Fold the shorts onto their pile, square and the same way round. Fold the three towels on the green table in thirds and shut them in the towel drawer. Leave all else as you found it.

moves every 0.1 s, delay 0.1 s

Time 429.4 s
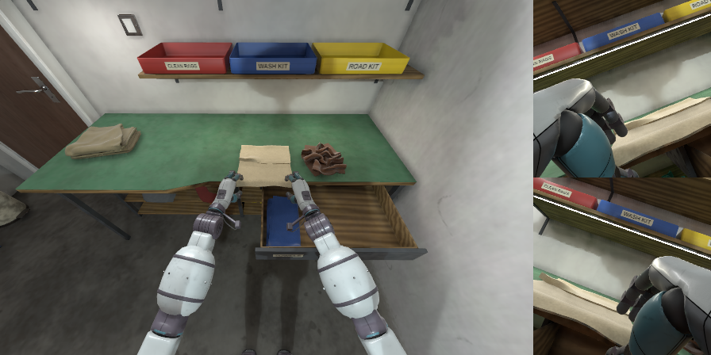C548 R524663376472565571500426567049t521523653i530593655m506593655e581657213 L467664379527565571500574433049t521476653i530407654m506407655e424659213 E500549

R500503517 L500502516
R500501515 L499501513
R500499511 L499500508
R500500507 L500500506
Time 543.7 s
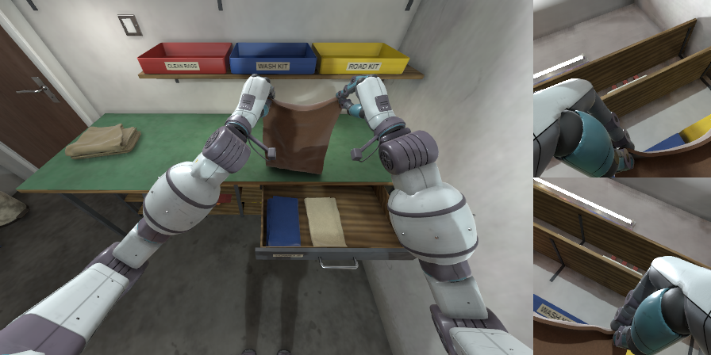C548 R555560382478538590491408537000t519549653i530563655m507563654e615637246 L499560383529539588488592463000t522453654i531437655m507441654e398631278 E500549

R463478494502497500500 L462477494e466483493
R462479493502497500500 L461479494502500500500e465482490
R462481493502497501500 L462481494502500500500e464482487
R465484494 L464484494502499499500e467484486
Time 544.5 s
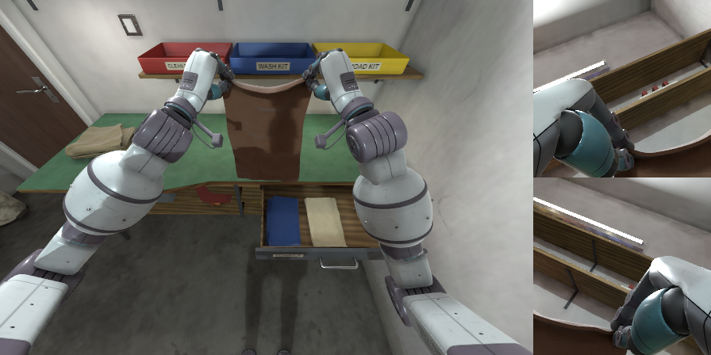C548 R528546378471534590489406532000t519549653i530563655m507563654e597640265 L471546378529535589489594467000t522453654i531437655m507441654e372617270 E500549

R498499499
L501500500
hold
hold
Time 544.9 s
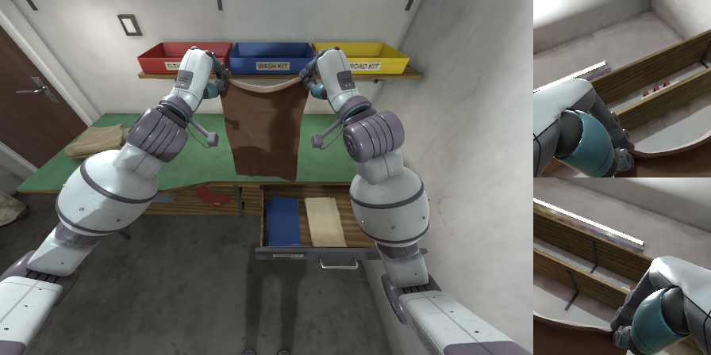C548 R526545378471534590490406532000t519549653i530563655m507563654e594640266 L469545378529535589489594467000t522453654i531437655m507441654e369616269 E500549

hold
hold
hold
hold
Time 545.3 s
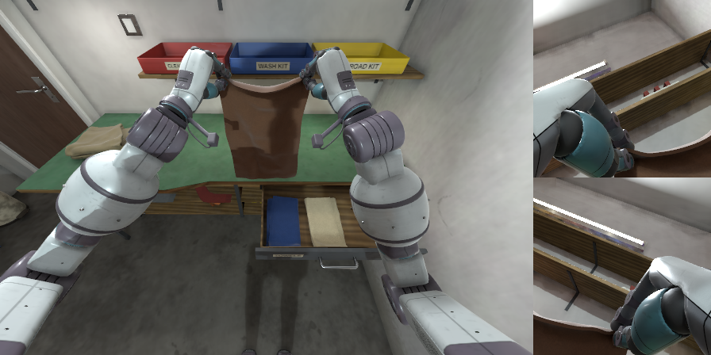C548 R526545378471534590490406532000t519549653i530563655m507563654e595640266 L469545378529534589489594467000t522453654i531437655m507441654e370616269 E500549

hold
hold
hold
hold
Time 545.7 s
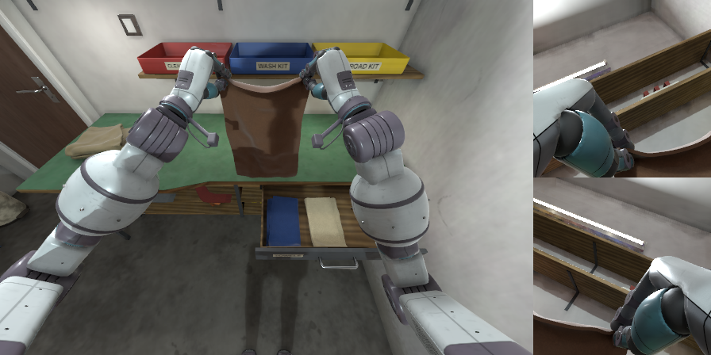C548 R526545378471534590490406532000t519549653i530563655m507563654e595640266 L469545378529534589489594467000t522453654i531437655m507441654e370616269 E500549

hold
hold
hold
hold
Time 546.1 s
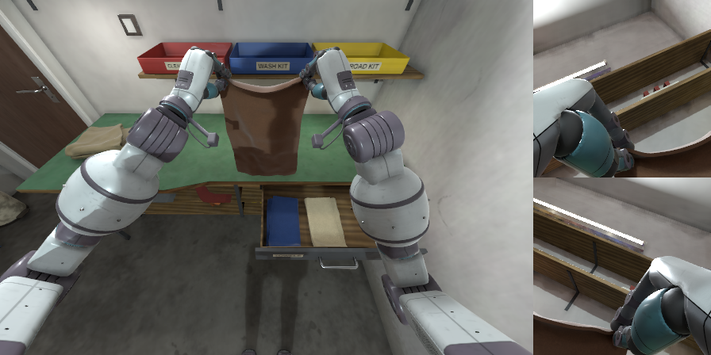C548 R526545378471534590490406532000t519549653i530563655m507563654e595640266 L469545378529534589489594467000t522453654i531437655m507441654e370616269 E500549

hold
hold
hold
hold
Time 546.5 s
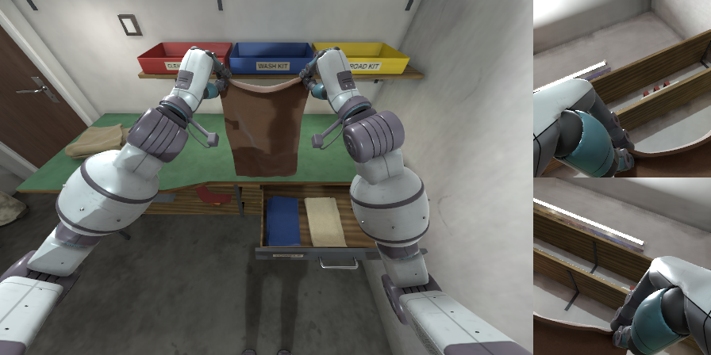C548 R526545378471534590490406532000t519549653i530563655m507563654e595640266 L469545378529534589489594467000t522453654i531437655m507441654e370616269 E500549

hold
hold
hold
hold
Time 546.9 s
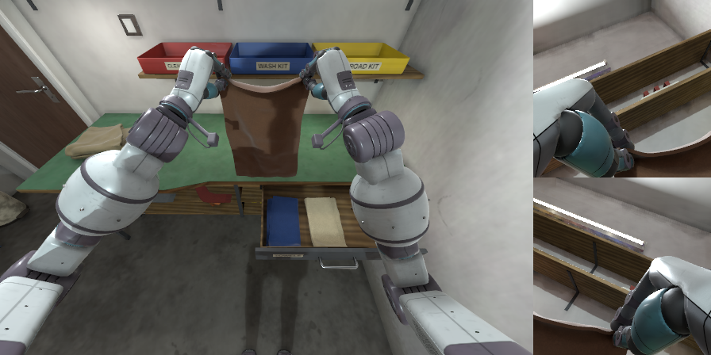C548 R526545378471534590490406532000t519549653i530563655m507563654e595640266 L469545378529534589489594467000t522453654i531437655m507441654e370616269 E500549

hold
hold
hold
hold
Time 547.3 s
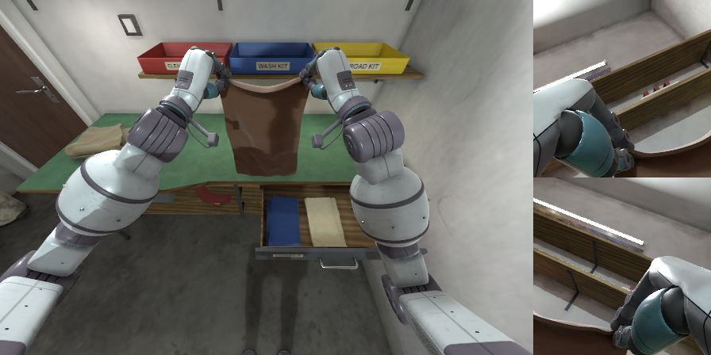C548 R526545378471534590490406532000t519549653i530563655m507563654e595640266 L469545378529534589489594467000t522453654i531437655m507441654e370616269 E500549

hold
hold
hold
hold
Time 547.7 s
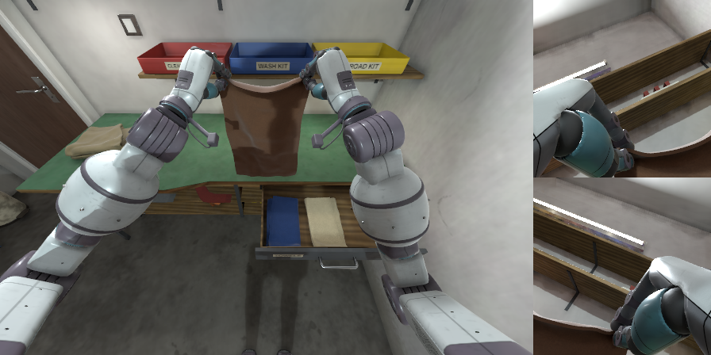C548 R526545378471534590490406532000t519549653i530563655m507563654e595640266 L469545378529534589489594467000t522453654i531437655m507441654e370616269 E500549

hold
hold
R502508499499500500500 L498508498499500500500
R503517498498500499500 L497518496498500500500
R503527497497499499500 L497527495497500501500
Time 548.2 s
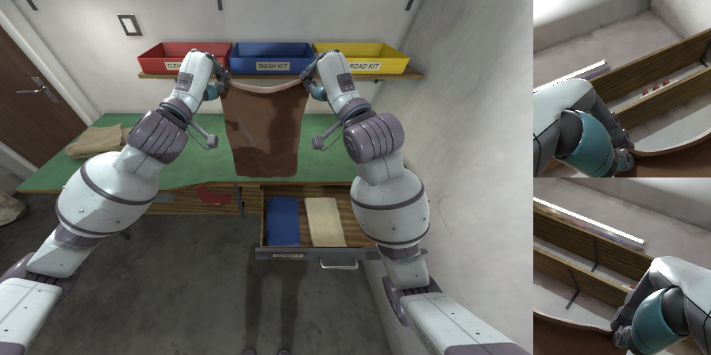C548 R527548377471535589489406534000t519549653i530563655m507563654e595640265 L469548378529536589489593466000t522453654i531437655m507441654e369616268 E500549

R503532497497499499500 L497532495497500501500
R503539499496500499500 L498538498497500501500e498511477
R501540501496500499500 L499541501496500501500
R499535503496500499500 L500535503496500501500
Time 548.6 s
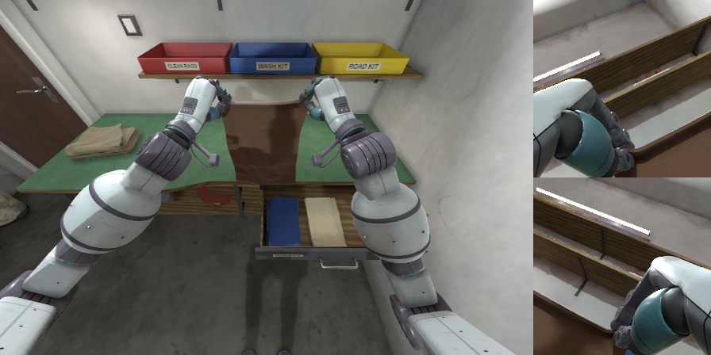C548 R528563377471540587488408538000t519549653i530563655m507563654e597644255 L468562376528540587488592462000t522453654i531437655m507441654e368621259 E500549

R499528506496500498500 L500528506496500502500
R500517518496500498500 L500517518496500502500
R500509531496500499500 L500509531496500501500
R501505540496500499500 L500506540496500501500e504488528
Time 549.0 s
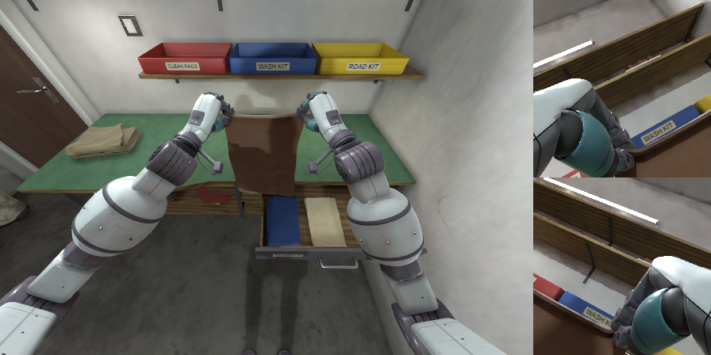C548 R528573382472545585486411543000t519549653i530563655m507563654e598645251 L468573382527545585486589457000t522453654i531437655m507441654e369623257 E500549

R501506543496500499500 L500506543496500501500e504487529
R500507541497500499500 L499507541497500501500e505488526
R500508537497500499500 L499508537497500501500
R500510535497500499500 L499510535497500501500
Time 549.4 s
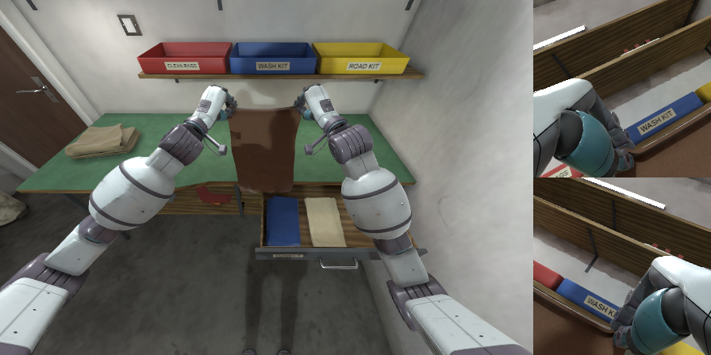C548 R528576399473550582485413547000t519549653i530563655m507564654e598640263 L468576399527550583485587453000t522453654i531437655m507441654e372619268 E500549

R500511535498500499500 L500512535497500501500
R500514535498500499500 L500514535497500501500
R500516534497500499500 L499515534497500501500
R500517532496500499500 L499517532497500501500e508493517
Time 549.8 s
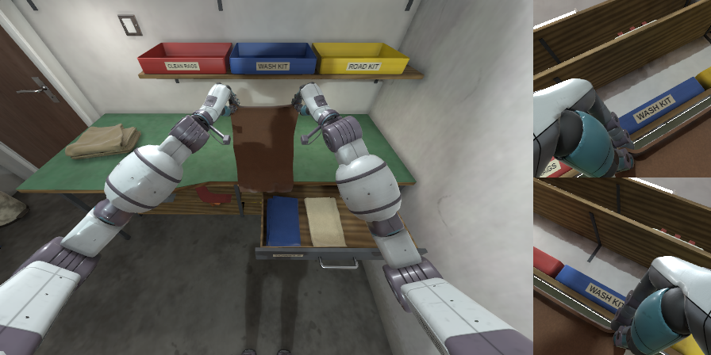C548 R528581414474553580483415551000t519549653i530563655m507564654e596636272 L468582414526554580483584449000t522453654i531437655m507440654e376616276 E500549

R500518531496500499500 L500519530497500501500e507493517
R500521529497500499500 L499521529496500501500e508494516
R500524529497500499500 L499524529496500501500e510495514
R500525528496500499500 L500525528496500501500e510495514
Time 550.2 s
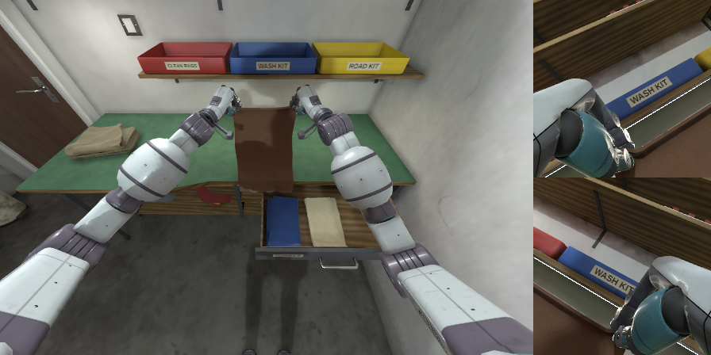C548 R528590427474558577482419555000t519549653i530563655m507564654e595632279 L468590426525558577482581444000t522453654i531437655m507440654e379613283 E500549

R500526527496500499500 L500526526496500501500e510495514
R501528525496500498500 L499528525496500501500e510496513
R500528523496500498500 L499528524496500502500
R501528522496500498500 L500529522496500502500
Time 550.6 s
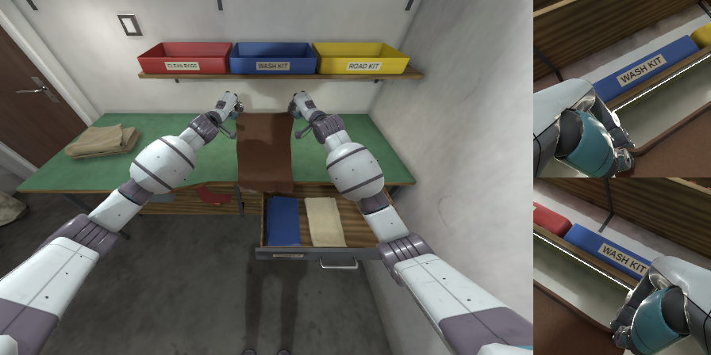C548 R528602438476563574480422560000t519549653i530563655m507564655e594628285 L468602438525563574481578440000t522453654i531436655m507440654e384611289 E500549

R500530522495500499500 L500530521495499502500
R500529523495501499500 L500529522495500501500
R500530523496500499500 L500530523496500501500
R500529523496500498500 L498529523496500501500
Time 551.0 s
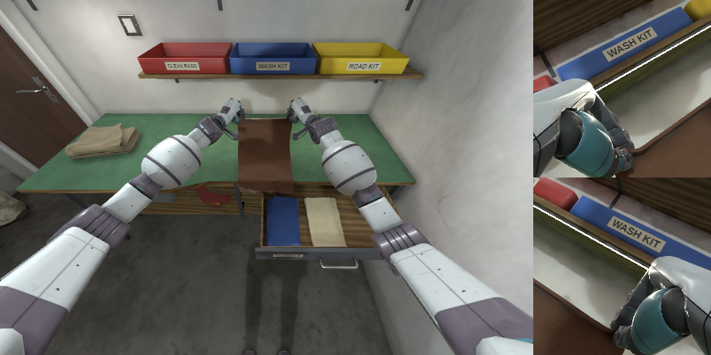C548 R527614448477568569479427565000t519549653i530563655m507564655e591624291 L468614447523568570479573435000t522453654i531436655m507440654e389610295 E500549

R501528524 L500529523496500501500
R500526525497500499500 L499526525497499501500
R501528525497500499500 L500528525497500502500
R500526526497500499500 L499526526
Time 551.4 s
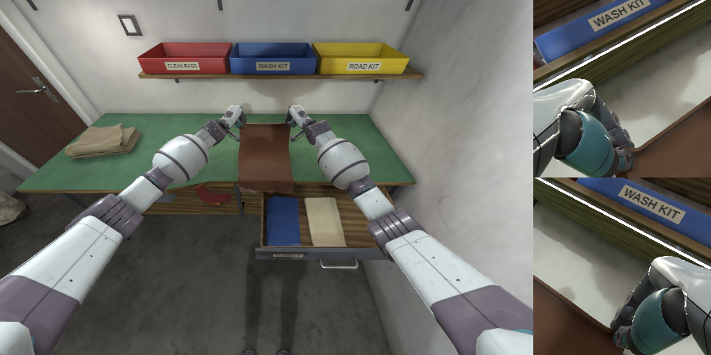C548 R527626458478572566477430568000t519549653i530563655m507564655e588619298 L468627457522572566478570431000t522453654i531436655m507440654e396607301 E500549

R500527526 L499525526498500501500
R500523524 L499524524
R501519521499501499500 L500519521499499500500
R501514516 L500515515m500511494
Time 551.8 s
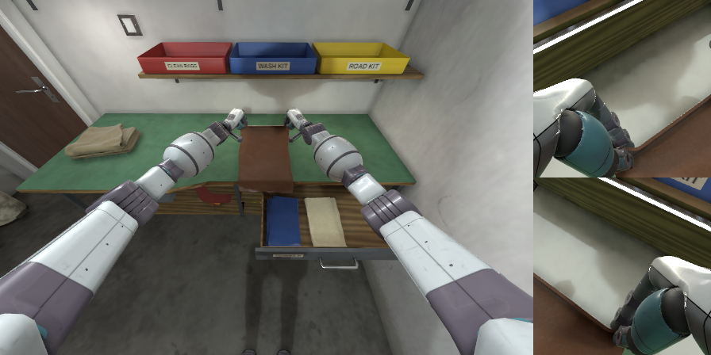C548 R527637468478573565477432570000t519549653i530562655m507564655e584610307 L468637468522574564477568430000t522453654i531436655m507440654e406603309 E500549

R500509511499500500500 L500509510
R501504505 L499504505499500501500
hold
hold
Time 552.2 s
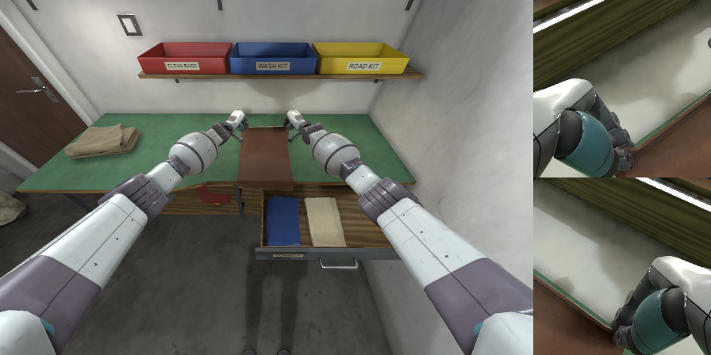C548 R527641472479574564477433570000t518549653i530562655m507564655e581603312 L468641472521574564477567429000t522453654i531436655m507440654e412600313 E500549

hold
hold
hold
hold
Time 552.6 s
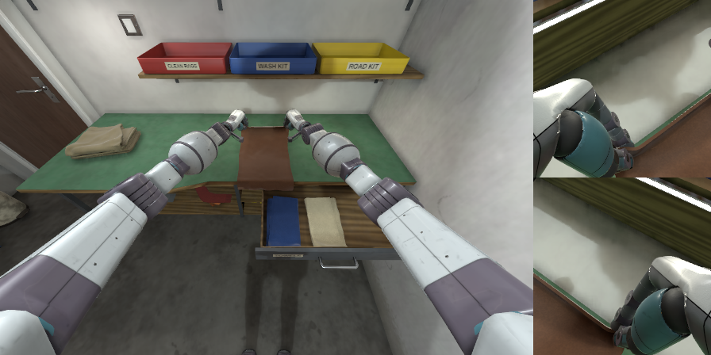C548 R527641472479574564477433570000t518549653i530562655m507564655e581603312 L468641472521574563477567429000t522453654i531436655m507440654e412600314 E500549

hold
hold
hold
hold
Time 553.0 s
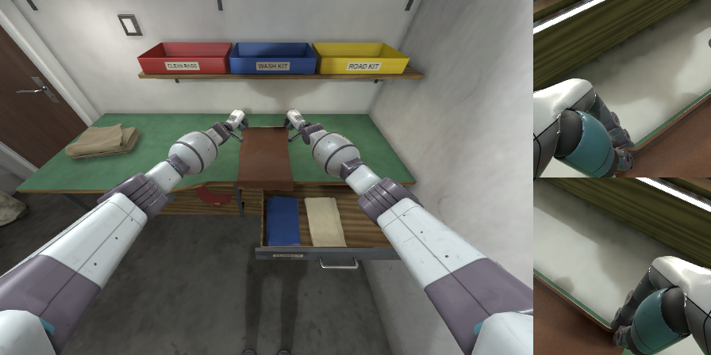C548 R527641472479574564477433570000t518549653i530562655m507564655e581604313 L468641472521574563477567429000t522453654i531436655m507440654e412600314 E500549

hold
hold
R499500504 L499500502
R499500508 L499500504
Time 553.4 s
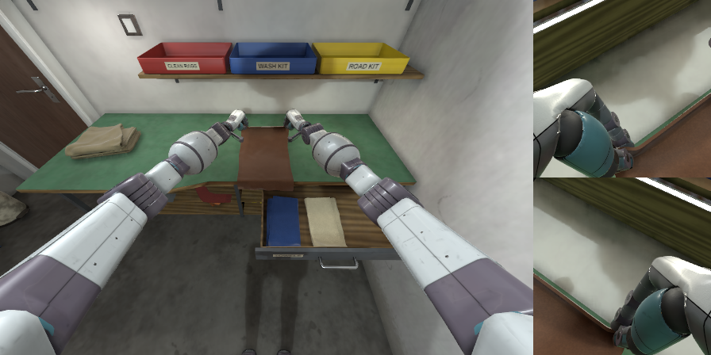C548 R527641472479574564477433570000t518549653i530562655m507564655e581603312 L468641472521574563477567429000t522453654i531436655m507440654e412600314 E500549

R498500510 L500500505
R499501510499500499500 L500502505
R498500510 L500501505
R499498509 L499499505
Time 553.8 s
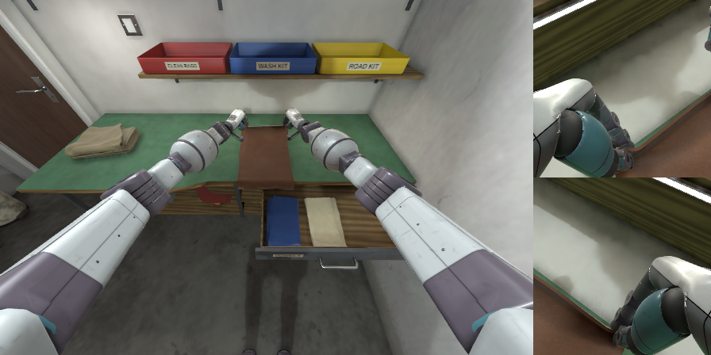C548 R527641477479574563477433571000t518549653i530562655m507564655e578597317 L468641474521574563477567429000t522453654i531436655m507440654e414598315 E500549

R499500505
L500500500500499500500
hold
R501500500 L500500500
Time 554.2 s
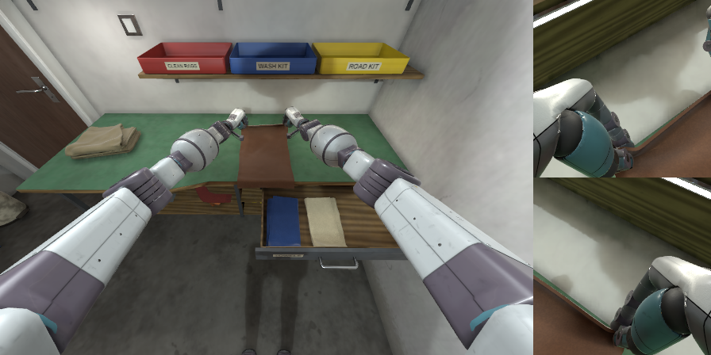C548 R526641478479575563477433571000t518549653i530562655m507564655e576592320 L468641475521574564478567429000t522453654i531436655m507440654e415597316 E500549

hold
hold
R500500500
hold
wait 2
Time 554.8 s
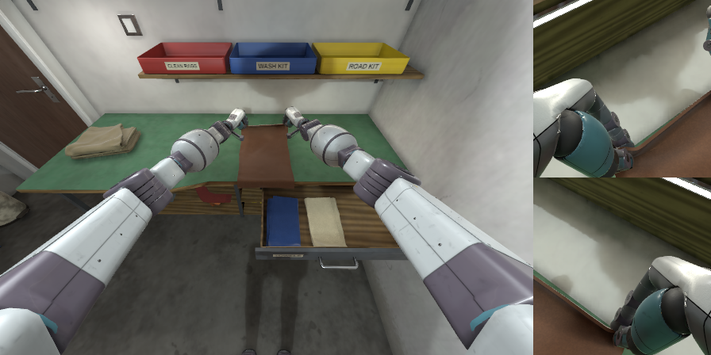C548 R526640479479575563476433571000t518549653i530562655m507564655e576592320 L468641475520574564478567429000t522453654i531436655m507440654e416597316 E500549

hold
R500500501500501500500 L500500502
R499500502 L500500504500501501500
R499501503 L500499506
R500499504501500500500 L500499505
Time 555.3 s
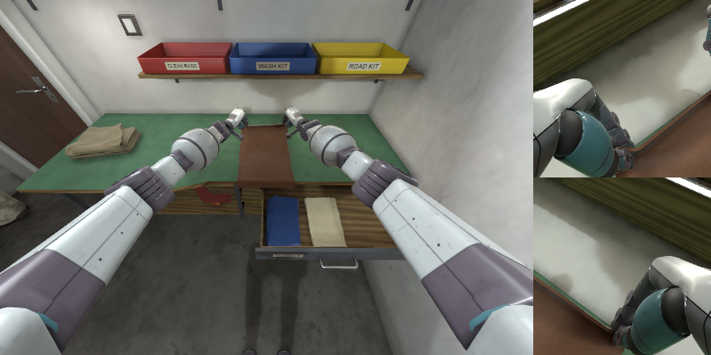C548 R526641479480575563477433571000t518549653i530562655m507564655e575593320 L468641476520574564477567429000t522453654i531436655m507440654e416596317 E500549

L500500503500500500500
hold
hold
L500499500
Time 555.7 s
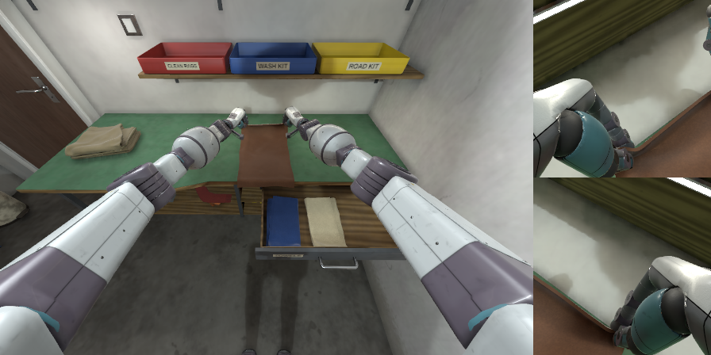C548 R526641480480574564477433571000t518549653i530562655m507564655e574591321 L468641477520574564477567429000t522453654i531436655m507440654e418594318 E500549

hold
R498501496 L500501497
R498502490 L500502491
R499504481 L500503483
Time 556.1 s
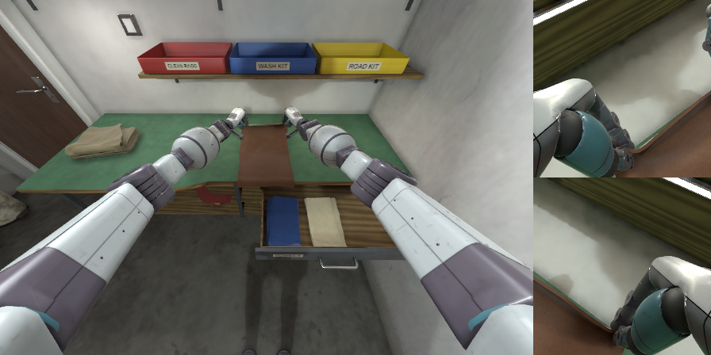C548 R525641478480574564477433571000t518549653i530562655m507564655e574593320 L468641476520574564477567429000t522453654i531436655m507440654e418595318 E500549

R499502474 L501502476
R500502470 L501502472500500499500
R501502469 L500503472
R501503470 L500504472501500499500
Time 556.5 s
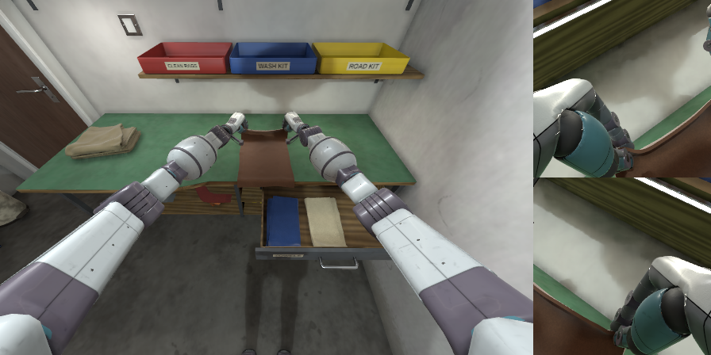C548 R525642468480574564477433571000t518549653i530561655m507564655e578610309 L468642466521574564477567429000t522453654i531436655m507440654e409604310 E500549

R500505469501500501500 L501505472e484522475
R499506469 L500506472501500500500e485520476
R499506469 L500504472
R499506470501500500500 L500507471501501500500
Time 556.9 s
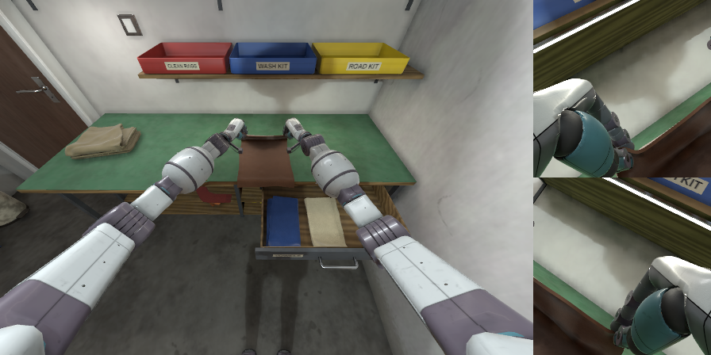C548 R526644454479574564478432570000t518549653i530561655m507564655e581624295 L468644454521574565478568430000t522453654i531436655m507440654e402614299 E500549

R500508470502500500500 L500508472
R500510471 L501510472501500499500
R500512471 L501511472
R500511471501500501500 L502512472501500500500
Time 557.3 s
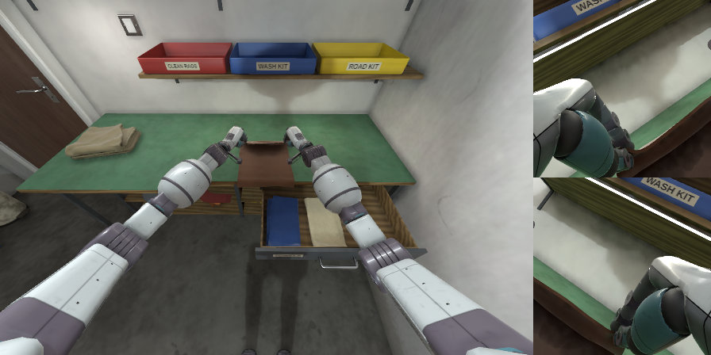C548 R526647442480573566478431569000t518549653i530561654m507564655e583634283 L468647442521572566478569431000t522453654i531436655m507440654e398622288 E500549

R500512471 L501512473501500500500
R500513472 L501514473
R500513472 L501514474
R500512474 L501513475
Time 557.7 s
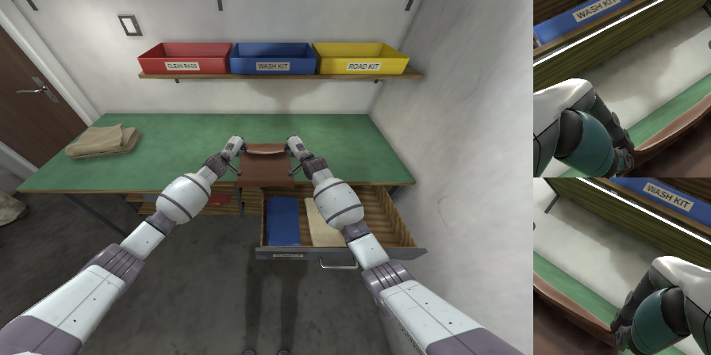C548 R526652430479572566478430568000t518549653i530561654m507564655e584642271 L468652430521572566478570432000t522453654i531436655m507440654e396631277 E500549

R500511476 L501511477
R501508481 L500508482
R501506485 L501506486
R500504491 L501504492
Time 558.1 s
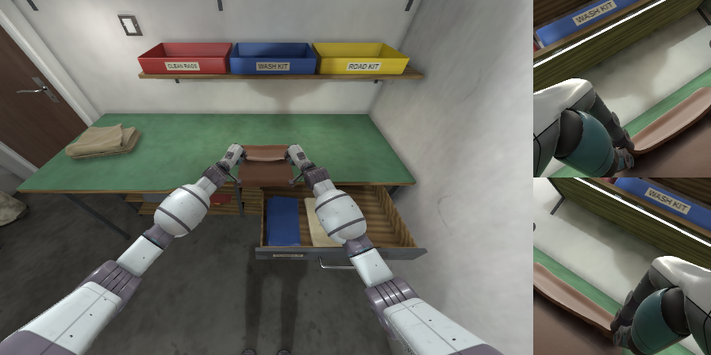C548 R526656420479572566478430568000t518549653i530561654m507564655e584646261 L469656422521572566478570432000t522453654i531436655m507440654e396636268 E500549

L500502497
L500500500
hold
hold
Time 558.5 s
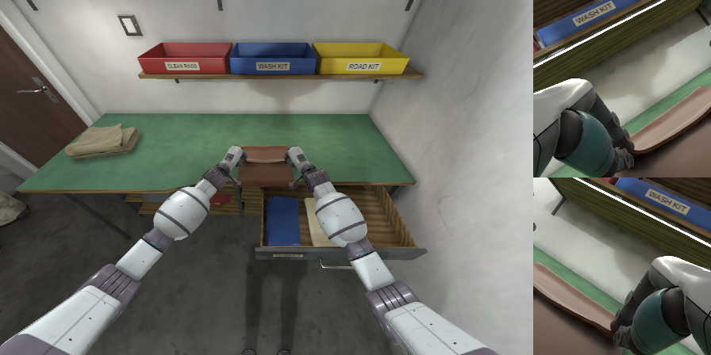C548 R526657419479572566478430569000t518549653i530561654m507564655e584647258 L469657420521572566478570432000t522453654i531436655m507440654e396637266 E500549

hold
R500498501t507532486i499479491m500491495 L500499501t504467485i498523489m500508495
R499498502t505516493i500498498m499501497 L500498502t502483493i499506497m499497498
R499498503t504494498i500512500m499513499 L501497503t500504498i499490499m499483501
R499498502t503485500i500519501m500517500 L501498502t500514500i500483501m500484501
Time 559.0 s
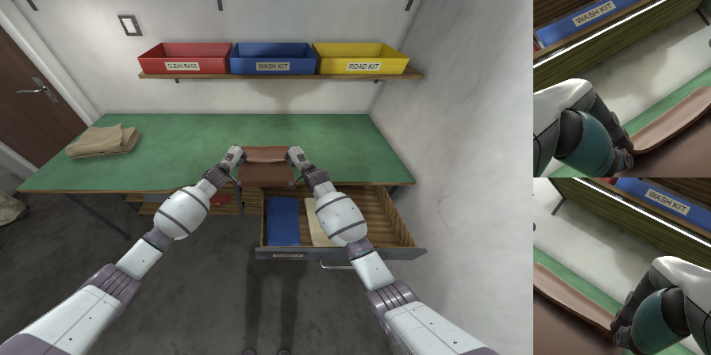C548 R526656419479572566478430569000t518549653i529562655m506565654e584647259 L469657420521572566478570432000t521452653i530435655m506439653e396637266 E500549

R499497502t504482501i500520501m500515501 L501498502t501516500i500480500m501482501
R499497502i500513499m500508501 L501498502i500488499
Rt500496500i500504499m500502500 Lt500504500i500497498m500494500
Ri500499499 Li500502499
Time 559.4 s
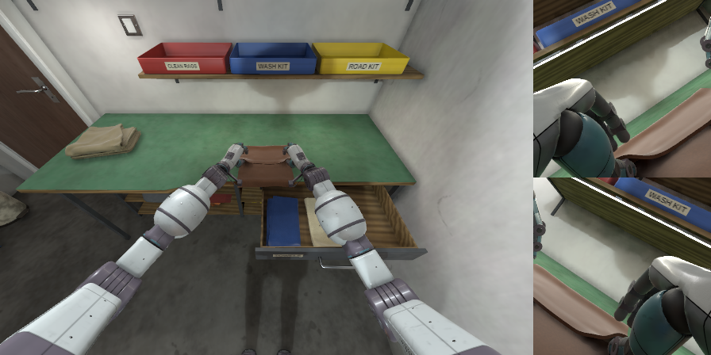C548 R526655420479572566478430568028t522534653i530582655m506582654e584647260 L469656421521572566478570432028t522466653i530416655m506420654e396636267 E500549

Rm500499500 Lm500500501
Lt500499500
hold
hold
R500499494t500496500i500505500m500505500 L499499494t500504500i500496500m500496499
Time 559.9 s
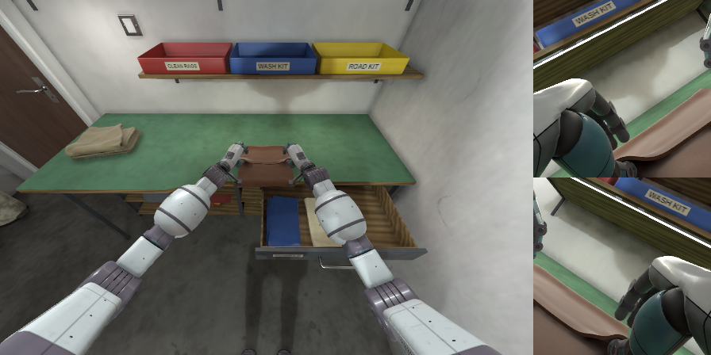C548 R526655420479572566478430569027t521534653i530582654m506582654e584647260 L469656422521572566478570432028t521466653i530418654m506418655e396636268 E500549

R501498487t500492500i500508500m500508500 L499497487t500508500i500492500m500492499
R502495480t500490500i500510500m500510500 L498494479t500510501i500490501m500490500e490504484
R504492476501500500500 L498491475501499499500t500507500e491506479
R504492476501501502500 L498492474501498498500t500504500e496510475
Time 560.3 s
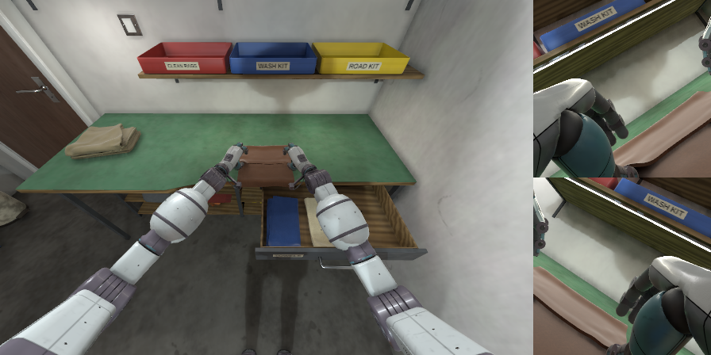C548 R526654414479572566478430569044t521526653i530590654m506590654e585648256 L469654415521572566478570432044t521474653i530409655m506409654e393637263 E500549

R503493477501502504500 L500492475502497497500i500499500e503513473
R502494479501503506500 L500494478501496494500e509515472
R501495481501504507500 L500496479500496492500e514517472
R501496482500505508500 L501497479500496492500e517518471
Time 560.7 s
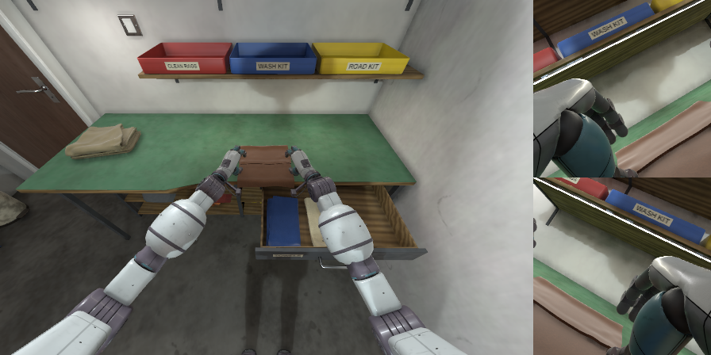C548 R527651404476569568485428568048t521524653i530592654m506592654e583652245 L468651405523569568486572432048t521476653i530408655m506408655e394642252 E500549

R501498481500505509500 L501498479501496492500e519518470
R501497479501504508500 L500497479501496493500
R501498478501503505500 L500498477501497494500
R500498476 L501498475
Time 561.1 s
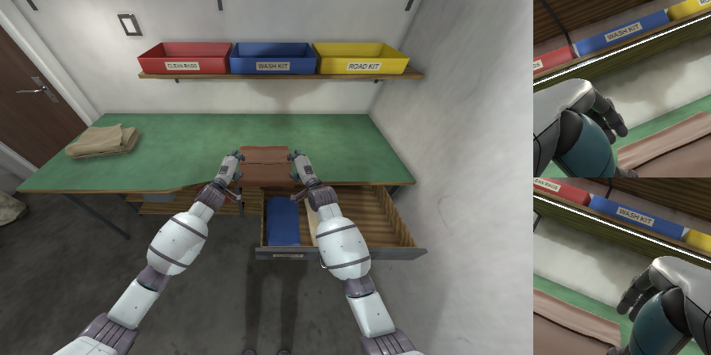C548 R528649396472566570498427568048t521524653i530592654m506592654e575657234 L468649396527566570498573432048t521476653i530407655m506408655e400649240 E500549

R500498474501500501500 L502499474501499499500
R500499475 L501499475
R500500478 L501500477501500500500
R500500483 L501499483
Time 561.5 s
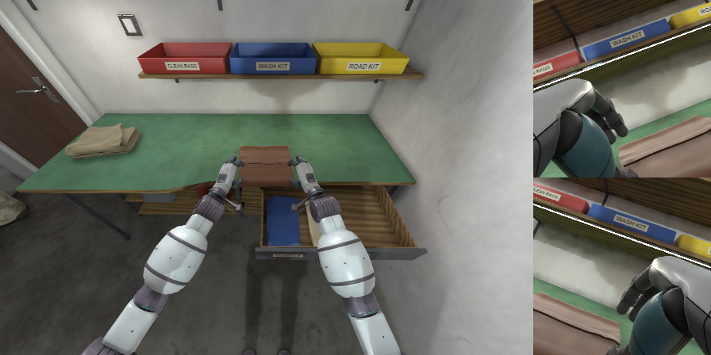C548 R528648385472565571500426567048t521524653i530592654m506592654e574658223 L469648385528565571500574433048t521476653i530407655m506408655e402652229 E500549

R500500488 L501500488
R500500494
hold
L500501500
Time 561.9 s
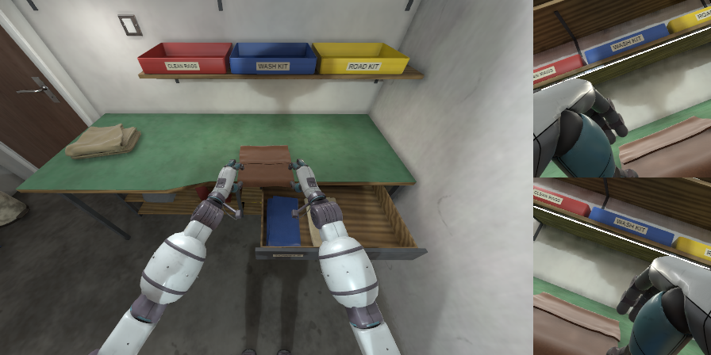C548 R528648381472565571499426567048t521524653i530592654m506592654e574659217 L469648381528564571500574433048t521476653i530407655m506408655e403652223 E500549

hold
hold
hold
R500503498501501500500 L500503500t500503500i500497500m500497500
R500507496 L500506499t500507500i500494500m500494500
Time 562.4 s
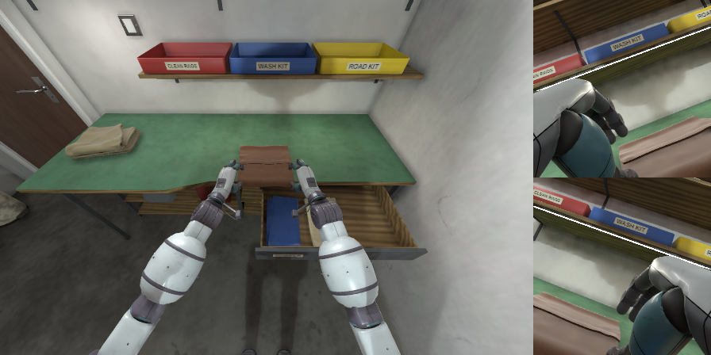C548 R528648381472565571499426567048t521524653i530592654m506592654e574658217 L469648381528564571500574433048t521476653i530407655m506408655e403652223 E500549

R499512494 L500510499501500500500t500508500i500493500m500493500
R500513494 L499511499
R500515495 L499513499501500501500
R500513497 L499512500
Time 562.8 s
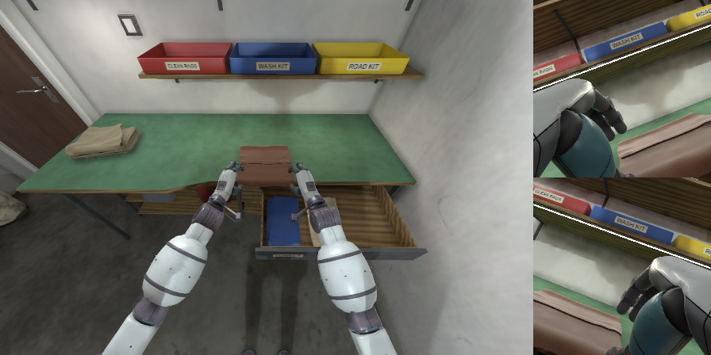C548 R528653379472564571500426567048t521524653i530592654m506592654e572659214 L469652380528564572500575434062t521483653i530401655m506401655e405653221 E500549

R499514498 L500515500501500500500
R499514499 L500516501
R500514500 L501516501501500500500
R500513501 L500515503
